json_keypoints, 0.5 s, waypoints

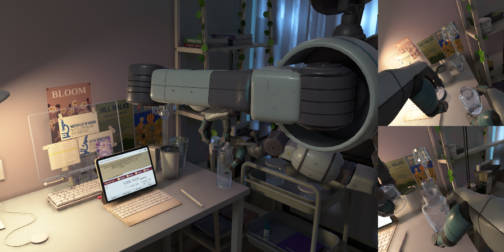R 661 -211 833, 41 60 -68, 83 -56 0, 68, tips 22 14 153, 30 103 155, 6 102 155. L 653 -139 969, 11 -3 -99, -97 -24 -10, 34, tips 22 -29 153, 31 -84 155, 6 -82 154. Camera -278 913 1459, 69 -66 -29, -70 -72 0
{"right": {"points": [611.7, -283.7, 914.4, 624.7, -186.4, 832.5, 697.7, -236.1, 832.6], "thumb": [21.8, 13.7, 153.2], "index": [29.6, 102.5, 154.7], "middle": [6.1, 102.2, 154.5]}, "left": {"points": [640.6, -135.0, 1088.5, 627.4, -145.0, 966.7, 679.2, -132.1, 971.8], "thumb": [21.6, -29.3, 153.2], "index": [30.5, -84.5, 154.6], "middle": [5.9, -82.1, 154.4]}}

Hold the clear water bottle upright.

{"right": {"points": [611.8, -284.5, 915.0, 628.2, -189.3, 833.2, 694.8, -234.8, 833.3], "thumb": [20.9, 14.7, 153.2], "index": [29.6, 92.9, 154.7], "middle": [6.1, 98.4, 154.6]}, "left": {"points": [627.7, -187.6, 1123.6, 635.4, -199.6, 1003.0, 666.4, -178.2, 1008.8], "thumb": [24.6, -56.3, 145.2], "index": [29.5, -66.4, 148.6], "middle": [5.8, -73.1, 151.4]}}
